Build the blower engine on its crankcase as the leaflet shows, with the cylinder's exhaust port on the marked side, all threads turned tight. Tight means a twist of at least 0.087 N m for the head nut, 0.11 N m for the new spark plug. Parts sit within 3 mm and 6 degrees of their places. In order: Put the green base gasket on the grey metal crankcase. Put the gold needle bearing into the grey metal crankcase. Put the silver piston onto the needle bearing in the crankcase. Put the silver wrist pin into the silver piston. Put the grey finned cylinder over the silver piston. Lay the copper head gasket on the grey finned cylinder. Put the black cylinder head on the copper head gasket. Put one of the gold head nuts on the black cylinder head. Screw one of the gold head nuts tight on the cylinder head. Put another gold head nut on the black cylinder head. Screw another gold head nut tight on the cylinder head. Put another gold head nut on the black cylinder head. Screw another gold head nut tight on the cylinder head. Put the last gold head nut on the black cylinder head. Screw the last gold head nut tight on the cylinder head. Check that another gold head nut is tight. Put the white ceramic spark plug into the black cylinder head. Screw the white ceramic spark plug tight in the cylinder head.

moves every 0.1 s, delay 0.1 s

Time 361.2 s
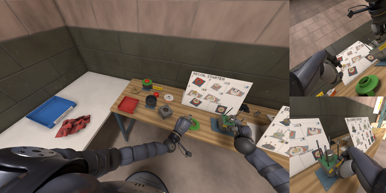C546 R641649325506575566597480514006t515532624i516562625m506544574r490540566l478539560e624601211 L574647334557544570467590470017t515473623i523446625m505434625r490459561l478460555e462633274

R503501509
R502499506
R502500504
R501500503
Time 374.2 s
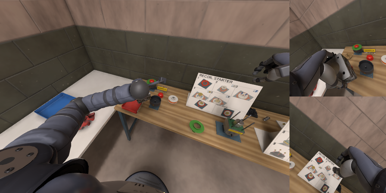C546 R606555328514587548523450584006t515532625i516562625m506544574r490540566l478539560e637570230 L497602356513595530535524409088t515504624i521397625m504405626r488405622l472402606e426594320

B500500542
B500500547
R499500500 L499498499 B500500552
B500500557
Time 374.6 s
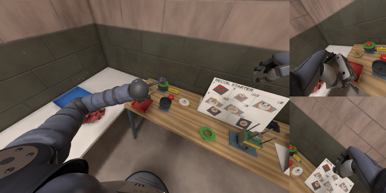C546 R606555328514587548523450584006t515532625i516562625m506544574r490540566l478539560e637570230 L496602356514595530535524409088t515504624i521397625m504405626r488405622l472402606e426594321

B500500562
B500500566
R499499499 L499498499 B500500569
B500500572
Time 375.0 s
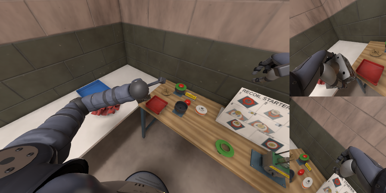C546 R606555328514587548523450584006t515532625i516562625m506544574r490540566l478539560e637570229 L496602355514595530535523409088t515504624i521397625m504405626r488405622l472402606e427594321

L499498499 B500500575
B500500578
B500500581
B500500582
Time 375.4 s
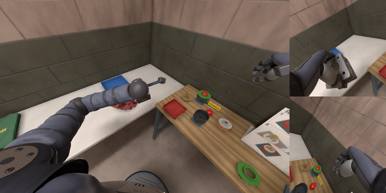C546 R606555328514587548523450584006t515532625i516562625m506544574r490540566l478539560e637570228 L496602356514595530535523409088t515504624i521397625m504405626r488405622l472402606e427594321

R499499499 B500500583
B500500584
B500500585
B500500584
